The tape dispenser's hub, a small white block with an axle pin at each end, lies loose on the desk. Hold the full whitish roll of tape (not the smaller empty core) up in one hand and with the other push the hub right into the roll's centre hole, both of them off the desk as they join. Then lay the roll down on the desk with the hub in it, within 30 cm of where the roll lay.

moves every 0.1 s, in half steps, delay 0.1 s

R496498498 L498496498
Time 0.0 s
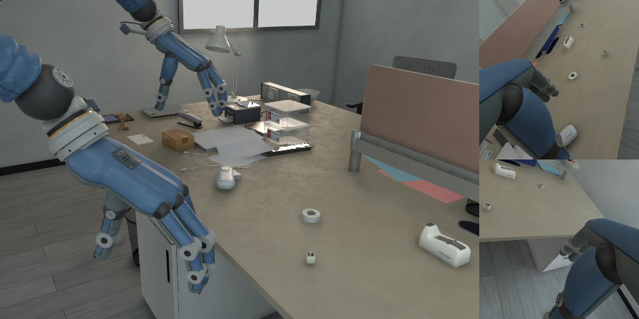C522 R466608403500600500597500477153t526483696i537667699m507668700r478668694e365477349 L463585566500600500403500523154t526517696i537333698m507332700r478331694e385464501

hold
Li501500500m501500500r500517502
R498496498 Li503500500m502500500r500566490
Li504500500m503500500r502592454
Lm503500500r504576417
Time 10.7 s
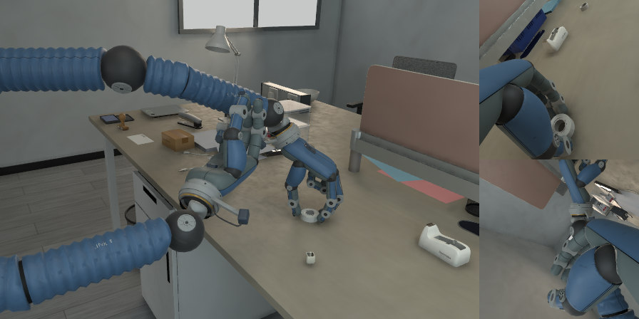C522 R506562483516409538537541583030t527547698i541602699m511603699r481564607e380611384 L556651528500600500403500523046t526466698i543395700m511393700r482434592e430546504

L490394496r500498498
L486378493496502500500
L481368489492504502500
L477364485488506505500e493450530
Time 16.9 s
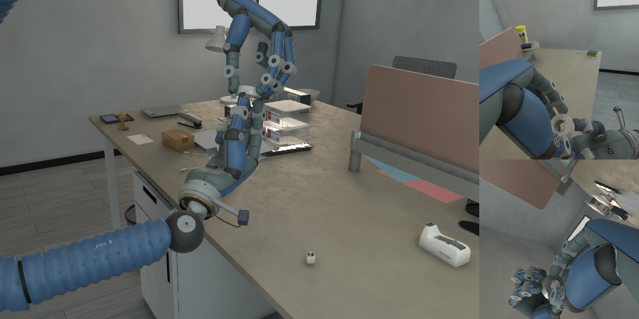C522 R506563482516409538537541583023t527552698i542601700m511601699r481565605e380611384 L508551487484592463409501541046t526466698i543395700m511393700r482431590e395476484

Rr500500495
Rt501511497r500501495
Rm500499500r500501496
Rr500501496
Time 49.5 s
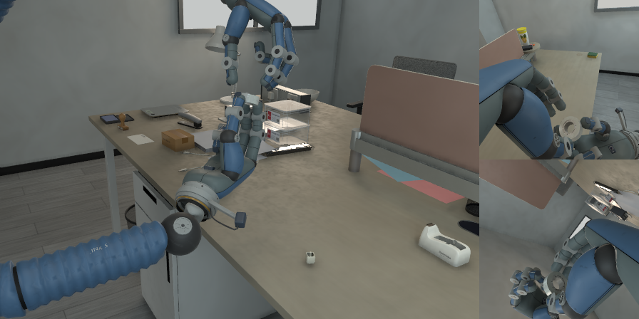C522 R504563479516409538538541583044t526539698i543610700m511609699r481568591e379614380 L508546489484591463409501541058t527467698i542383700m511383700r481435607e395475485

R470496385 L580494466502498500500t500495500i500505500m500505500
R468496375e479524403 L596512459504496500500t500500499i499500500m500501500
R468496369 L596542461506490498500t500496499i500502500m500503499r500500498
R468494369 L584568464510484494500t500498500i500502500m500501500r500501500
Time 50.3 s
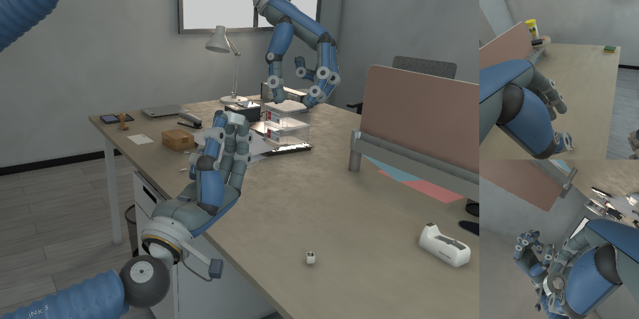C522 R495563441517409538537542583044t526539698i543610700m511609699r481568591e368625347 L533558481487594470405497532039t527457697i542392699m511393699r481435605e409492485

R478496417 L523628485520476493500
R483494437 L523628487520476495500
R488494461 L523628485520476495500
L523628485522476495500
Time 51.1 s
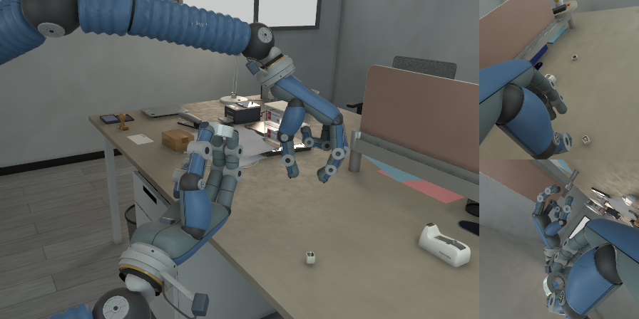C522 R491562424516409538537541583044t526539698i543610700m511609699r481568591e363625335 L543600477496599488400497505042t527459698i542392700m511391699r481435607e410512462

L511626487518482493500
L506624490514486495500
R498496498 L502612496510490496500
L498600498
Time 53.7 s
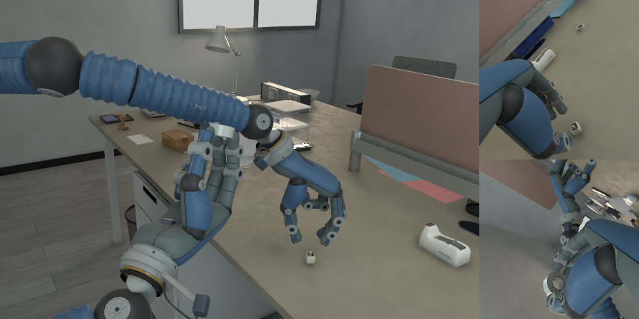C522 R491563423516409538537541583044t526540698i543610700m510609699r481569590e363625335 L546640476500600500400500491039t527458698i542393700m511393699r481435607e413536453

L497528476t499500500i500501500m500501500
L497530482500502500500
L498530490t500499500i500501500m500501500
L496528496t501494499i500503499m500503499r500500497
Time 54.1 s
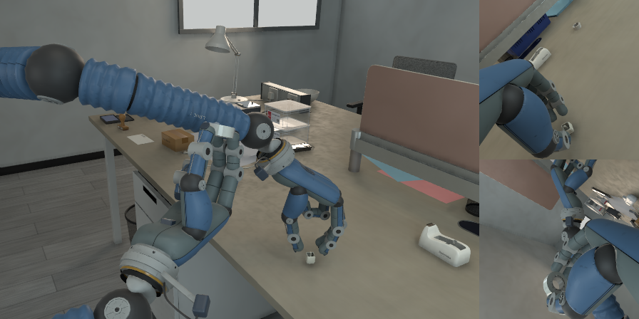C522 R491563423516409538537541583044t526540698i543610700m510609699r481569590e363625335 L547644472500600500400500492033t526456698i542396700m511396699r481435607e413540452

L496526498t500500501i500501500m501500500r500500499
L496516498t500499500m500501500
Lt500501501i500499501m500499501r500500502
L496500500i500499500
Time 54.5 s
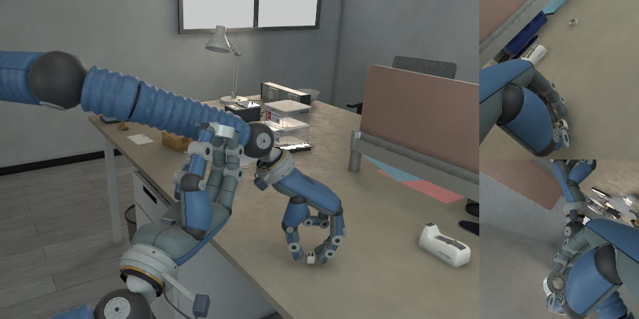C522 R491563423516409538537541583044t526540698i543610700m510609699r481569590e363625335 L547649471499600500400499492030t527454698i542397699m511397699r481435605e413543453

Lm500499500
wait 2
Lt500494500i500504500m500505500
hold
Lt500494499i500504500m500505500
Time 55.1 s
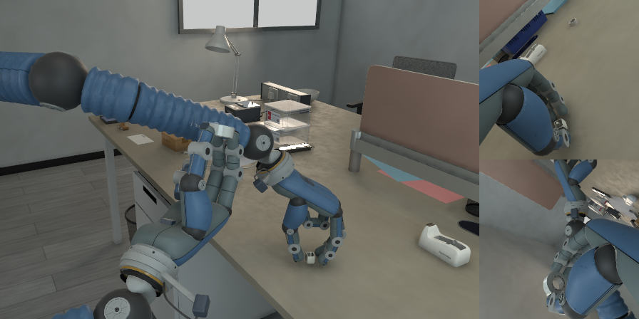C522 R491563423516409538537541583044t526539698i543610700m510609699r481569590e363625335 L547650471500600500400500492029t527452698i542397700m511398699r481435607e414543453

Lt500495499i500504500m500505500
Lt499496500i500504500m500505500
Lt499502500i500505500m500500499
Li500505500m500499500
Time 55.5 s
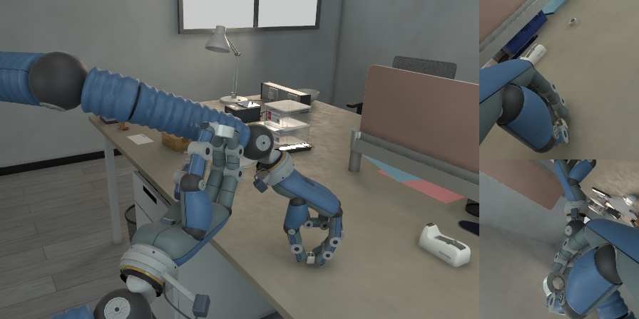C522 R491563423516409538537541583044t526539698i543610700m510609699r481569590e363625335 L547650471500600500400500492016t527446698i542403700m511404700r481435607e414543453

Li500505500m500499500
Li500505500
Li500502500
Lt501496499m500502499r500500499
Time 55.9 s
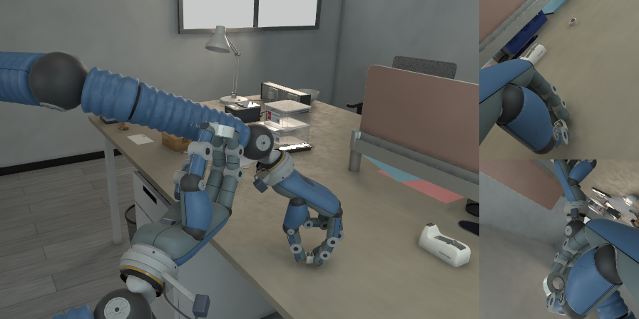C522 R491563423516409538537541583044t526539698i543610700m510608699r481569590e363625335 L547650471500600500400500492017t526449698i542409700m511403700r481435607e414543453

Lt501495499r500500495
hold
Li499502499r500500495
Lm500502500r500499496
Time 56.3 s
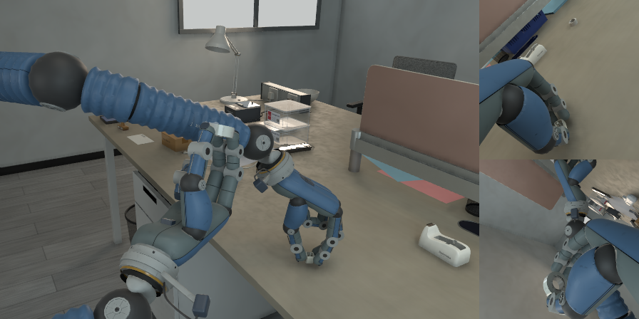C522 R491563423516409538537541583044t526539698i543610700m510608699r481569590e363625335 L547650471500600500400500492015t526447698i542408700m511404699r481435602e414543453

Lt500496499r500499495
Li500503499r500499496
Lt500495499m500502499r500499496
Lr500499497
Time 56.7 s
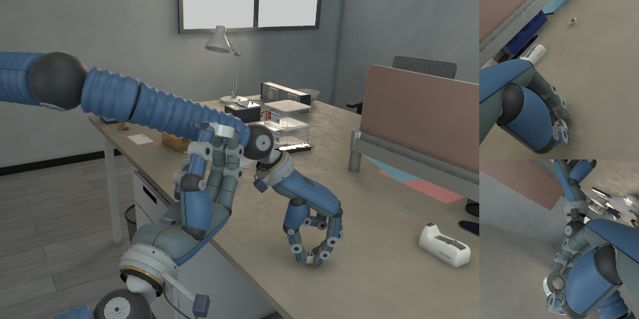C522 R491563423516409538537541583044t526539698i543610700m510608699r481569590e363625335 L547650471500600500400500492015t526447698i542408700m511405700r481434597e414543453

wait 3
Li499503499r500499499
hold
L496494502
hold
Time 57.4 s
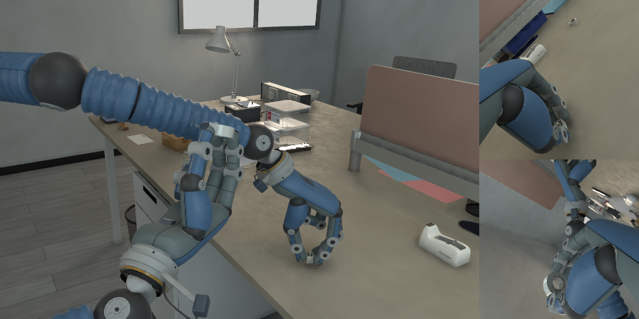C522 R491563423516409538537541583044t526539698i543610700m510608699r481569590e363625335 L547650472500600500400500492014t526447698i542409700m511405699r481432593e414543453

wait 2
L496490500
L496482500e507504514
L496468500
L496456500
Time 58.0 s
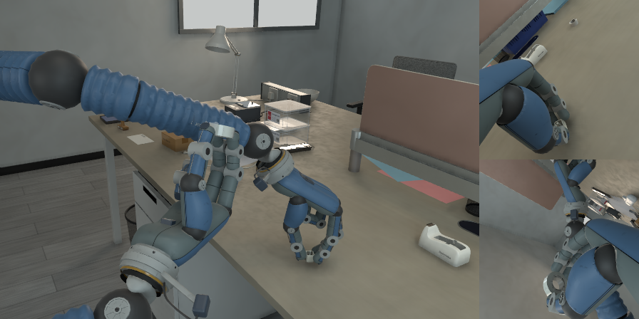C522 R491563423516409538537541583044t526539698i543610700m510608699r481569590e363625335 L546649472500600500400500492014t526447698i542409700m511405699r481432593e413542453

L496442502
L496438500
L496450500
hold
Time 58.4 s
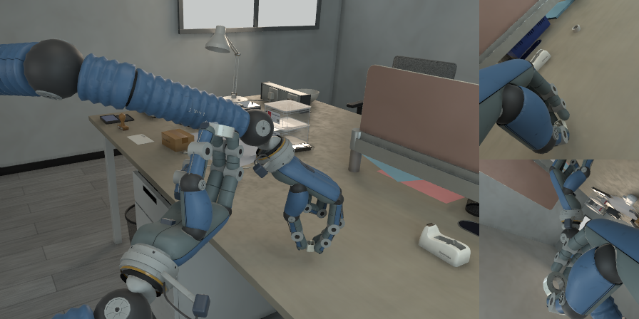C522 R491563423515409538537541583044t526539698i543610700m510608699r481569590e363625335 L547640472500600500400500492014t526447698i542409700m511405699r481432593e412537452

Lt501495499
Lr500500499
L498496502
hold
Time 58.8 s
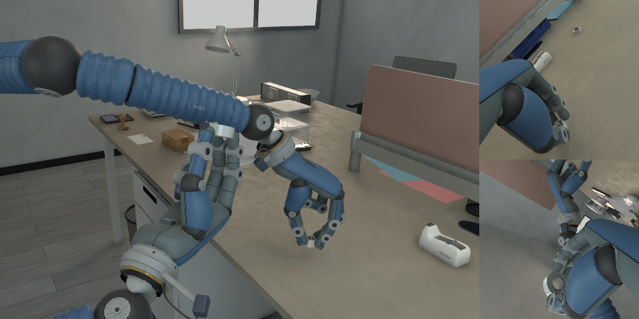C522 R491563423516409538537541583044t526539698i543610700m510608699r481569590e363625335 L546639472500600500400500492014t526447698i542409700m511405699r481432592e412536452

hold
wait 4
L496472500
L496444500
L494410502498502500500
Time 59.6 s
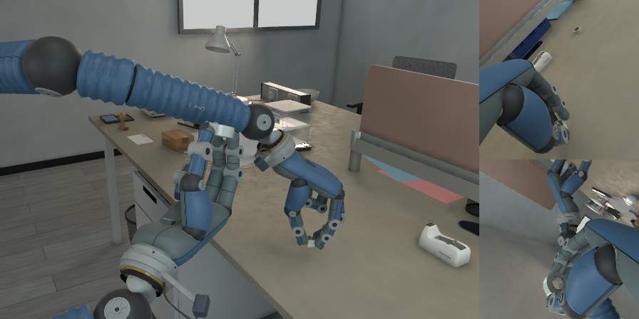C522 R491563423516409538537541583044t526539698i543610700m510608699r481569590e363625335 L546638472500600500400500492014t526447698i542409700m511405699r481432592e412536452

L490388502496504500500m500503499
L486374505492510502500t501494499i499504499r500499499
L482366509486518503500
L479362513482522503500t500493499r500499498
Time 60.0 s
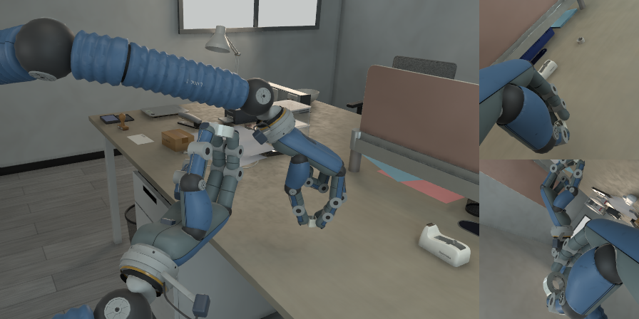C522 R491563423515409538537541583044t526539698i543610700m510608699r481569590e363625335 L546622472500600498400500494014t527447698i542409700m511405699r481432592e410527452

L475360517480526503500t500493498
L471362517480526505500
L469362518480526505500
L469362518480526505500e512438588
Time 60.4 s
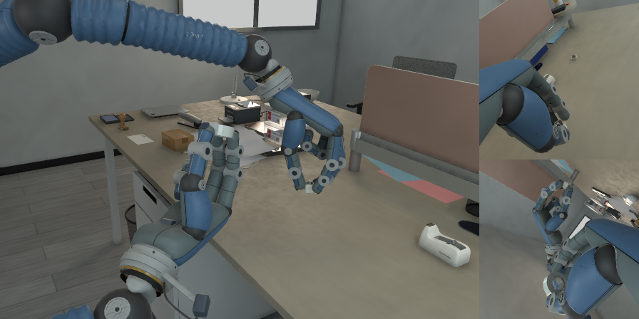C522 R491563423515409538537541583044t526539698i543610700m510608699r481569590e363625335 L542600474498599489400499508014t526446698i542409700m511405699r481431590e409511459

R498496504 L467362516478526505500
R503496524 L467360518478526505500
R508494550 L467362518478526505500
R516494579 L469362518480526503500
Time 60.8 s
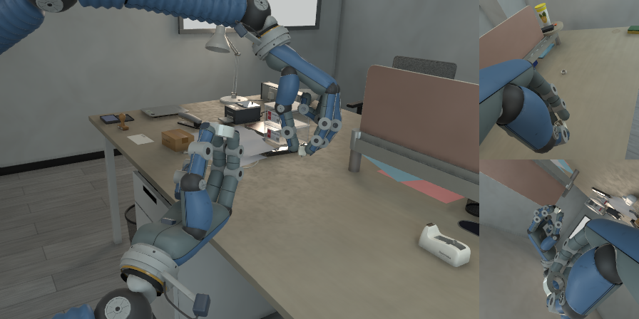C522 R491563424516409538537541583044t526539698i543610700m510608699r481569590e363625336 L537578476494598479403499522014t526447698i542409700m511405699r481431590e408498471

R521494609t503529493i498487496 L469364520480526503500
R526492621t503529493e546478592 L465366524478526503500
R526496627 L457370524480524505500
R526496631 L437386529484518503500
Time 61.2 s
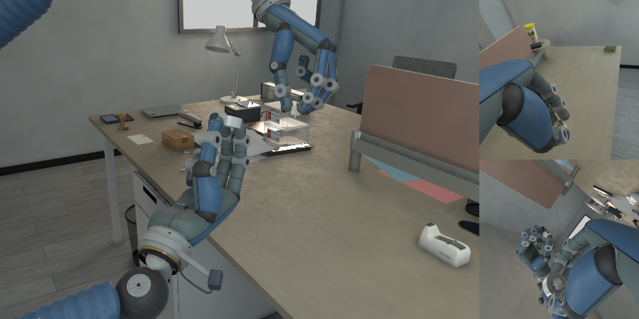C522 R495562439514408538537540584044t525538698i542609700m510607699r481569590e369624348 L532556479489595470407501537014t526447698i542409700m511405699r481431590e408491485

R526494633 L420406538490512502500
R526494629 L406440543
R524494625498502504500 L406470545
R523496613 L418496540
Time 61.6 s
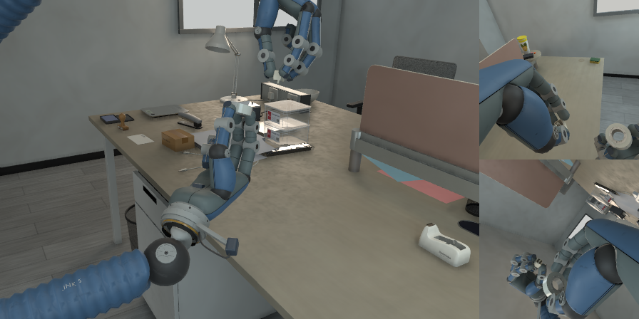C522 R500562461514408537538539584044t525538698i542609700m510607699r481569590e375620366 L521540485486592464410504544014t526446698i542409700m511405699r481431590e402481491

R521496597 L437510531
R516496575e523454567 L459522514e502498508
R511496554 L476528497e512510505
R503496530 L485530487
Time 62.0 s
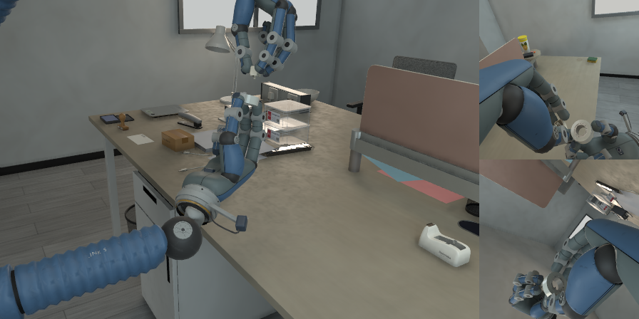C522 R504562478514408537538539584044t525538698i542609700m510607699r481569590e379613382 L510541491487592463410504544014t526447698i542409700m511405699r481431590e395475488

L489528484t501494499
Lt500496499i500503499r500501501
hold
L496500498r500501502
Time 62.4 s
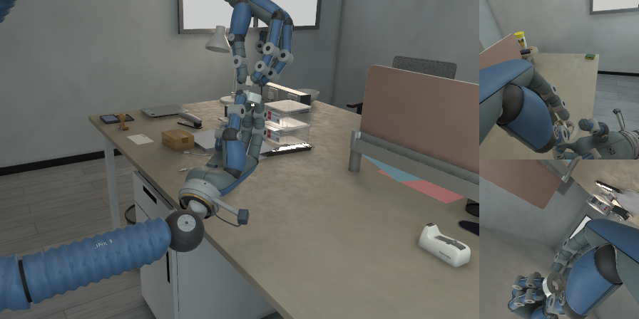C522 R506562482516408537538540583044t525538698i542609700m510607699r481569590e380611384 L508546489485592464410503544014t526447698i542409700m511405699r481431590e395475486

hold
R496496498 L496498498
L496496498
hold
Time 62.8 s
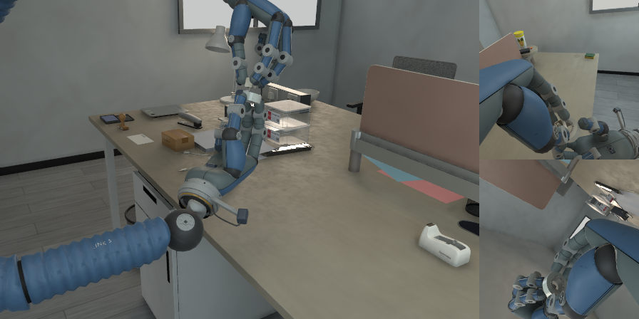C522 R506562483516409538538541583044t525538698i542609700m510607699r481569590e380611384 L508546489485592464410503544014t526447698i542409700m511405699r481432592e395475486

hold
L496496496
hold
hold
hold
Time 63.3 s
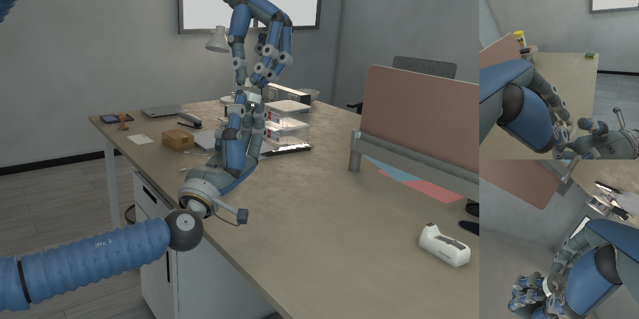C522 R506562483516409538538541583044t525538698i543609700m510607699r481569590e380611384 L508546489485592464410503544014t526447698i542409700m511405699r481432592e395475486

Rt503525494i498488497m500491497 L500498494496504504500
Rt503523496i498489498m501492498 L502502492494508506500
Rt503521496i498490498m501493498 L506506490492510508500
Rt502519496 L504508492494510508500t501494499
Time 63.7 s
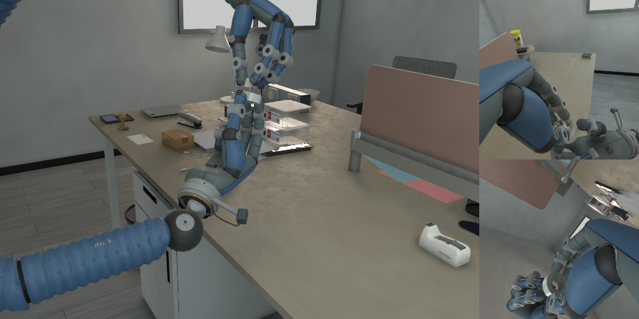C522 R506562483516409538538541583044t526538698i543610700m511607700r481569590e380611384 L508547488482591463412501547014t526447698i542409700m511405699r481432592e396476488

Rt502517497i498490498m500493498 L500506490494508506500
Rt502515497i499491498m500494498 L496504492496506504500
Rt502514497i499492498m500495498 L496502492
Rt501513497
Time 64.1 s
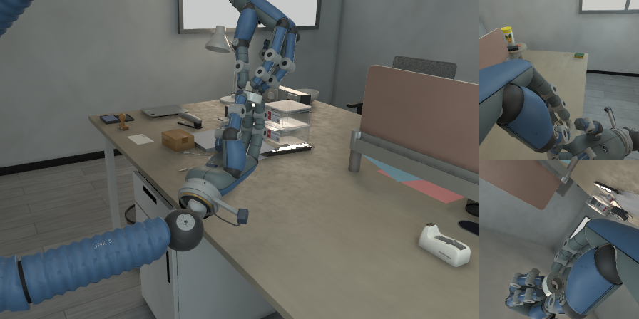C522 R506562483516409538538541583045t526538698i543610700m511608700r481569590e380611384 L509548487476589461414499551014t527447698i542409700m511405699r481432592e401479492

Rt501513498
Rt501515497 L496498498
Rt502517497i498491498m500494498
hold
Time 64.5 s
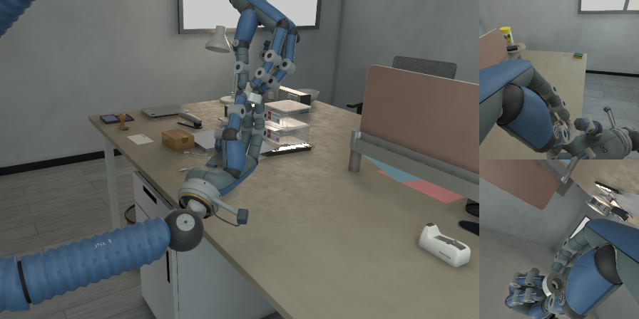C522 R506562483516409538538541583045t526538698i543610700m511608699r481569590e380611384 L509549487476589461414499551014t527447698i542409700m511405699r481432592e401480492

Rm500493498
hold
hold
L498498502
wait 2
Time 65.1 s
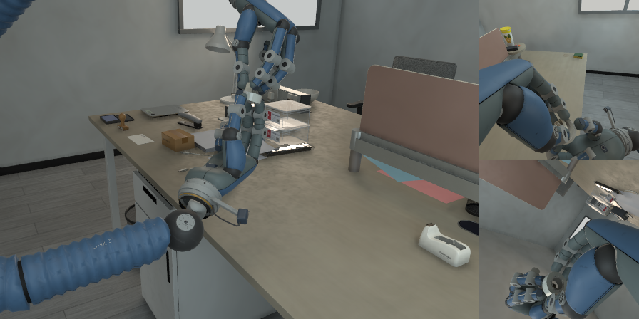C522 R506562483516409538538541583045t526538698i543610700m511608699r481569590e380611384 L509549487476589461414499551014t527447698i542409700m511405699r481432592e401480492

L496498498
L494500498
hold
hold
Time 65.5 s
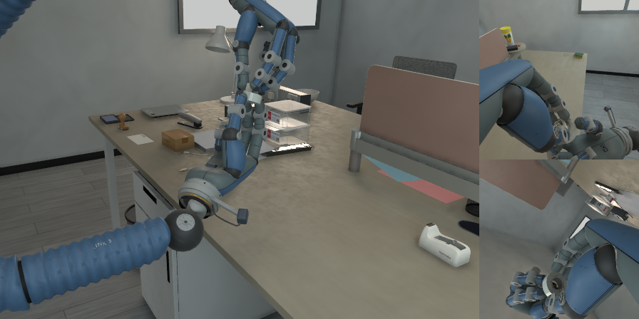C522 R506562483516409538538541583045t526538698i543610700m511608699r481569590e380611384 L509549487476589461414499551014t527447698i542409700m511405699r481432592e401480492

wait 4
L498498498
hold
hold
L496498496502500500500
hold
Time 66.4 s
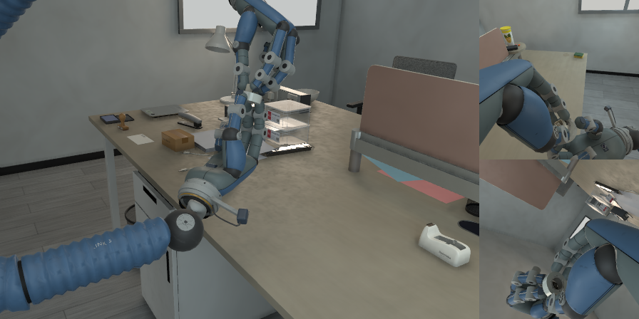C522 R506562483516409538538541583045t526538698i543610700m511608699r481569590e380611384 L509550487476589461414499551014t527447698i542409700m511405699r481432592e401480492

L496498494504500502500
L496498494
L496500494
L496502496502502500500
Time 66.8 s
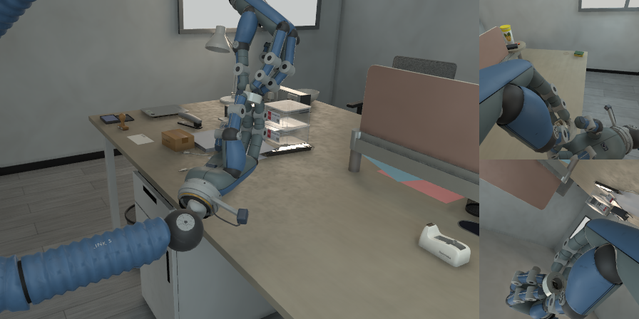C522 R506562483516409538538541583045t526538698i543610700m511608699r481569590e380611384 L509550487475589463414498551014t527447698i542409700m511405699r481432592e401480491

Rm500494498 L494504496
Rt501516497
Lt500493498i499503499
Lr500499499
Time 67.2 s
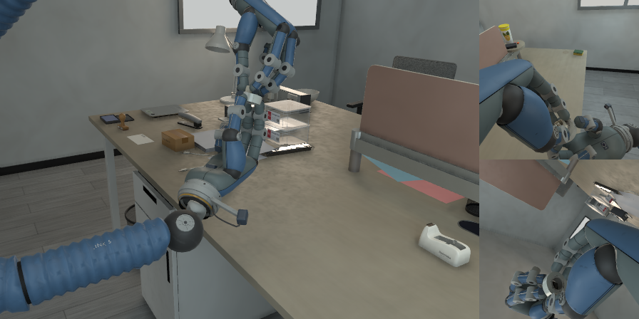C522 R506563483516409538538541583045t526538698i543610700m511608699r481569590e380611384 L509550487475590464414497552014t527447698i542409700m511406699r481432592e401480491

L496500496t501492498i499504499
Lr500499498
hold
hold
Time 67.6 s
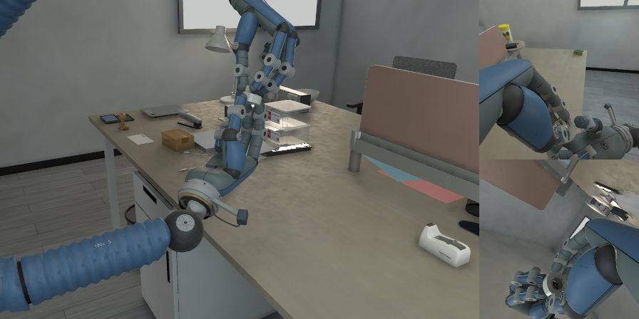C522 R506563483516409538538541583045t525538698i542610700m511608699r481569590e380611384 L509550487475590463414497552013t527447698i542409700m511406699r481431590e401480491

hold
hold
L494502496
Rt503524495i498488497m500490497r500500501 L494504496t501487496i499506497m499505498r500501502
Rt503528493i498485496m500488496 L494506494t502478493i498510496m499509496
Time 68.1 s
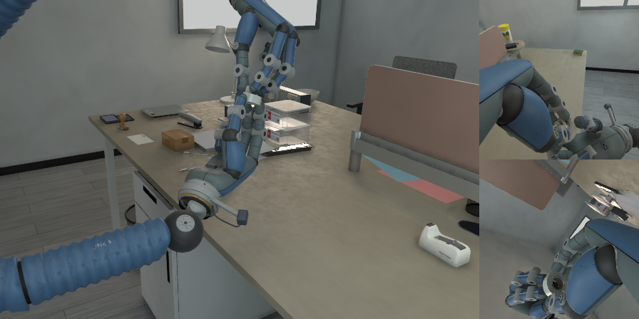C522 R506563483516409538538541583045t525538698i542610700m511608699r481569590e380611384 L509550486475590463414497552013t527447698i542409700m511406699r481431590e401480491

Ri498485497 L494508494t502476492i497512496m499510496r500500501
Rt503528493 L494508492r500500499
Rr500500499 L494510492
Lr500500499
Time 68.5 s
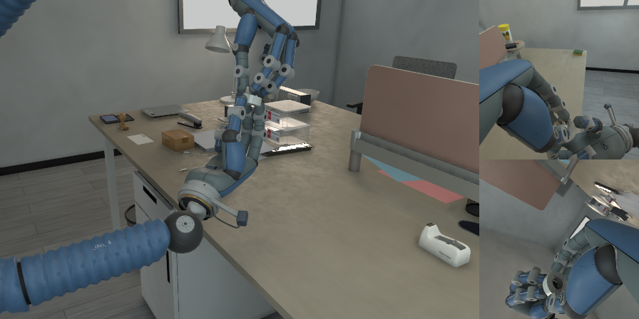C522 R506563482516409538538541583044t525539698i543610700m511608699r481569591e380612384 L509551486475590463414498552011t527445698i542410700m510406698r481432591e401480491

L492508494
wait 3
L494502496
L496500498
L496496498
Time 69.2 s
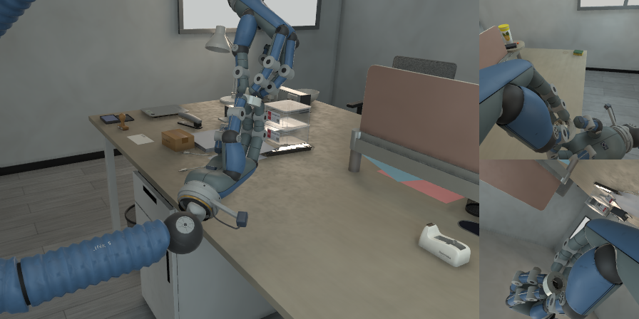C522 R506563482516409538538541583044t525539698i543610700m511608699r481569590e380612384 L508551486476590463414498552011t527445697i541410700m510406699r481431590e401480490

L496494500t501483495i498509497m500507498
Lt500494498i499503499m500503499
L496498498t500501500i500499500m500499500
Lt500502500i500498500m500498500
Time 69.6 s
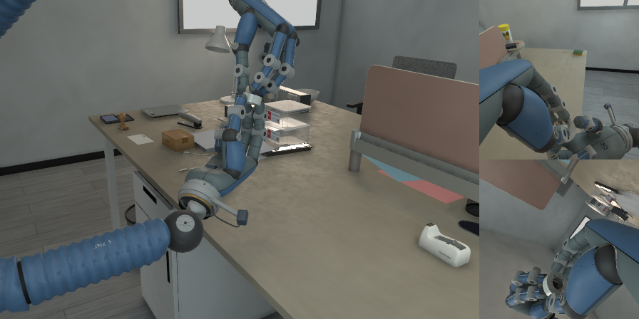C522 R506563483516409538538541583044t525539698i543610700m511608699r481569590e380611384 L508550487475590464414497552012t527446698i541410700m511406699r481431590e401480491

Lt500502500i500496500m500496500
Lt500503500i500495500m500495500
Lt500504500i500490500m500494501r500502507
Lt500502500i500490500m501494501r500504510
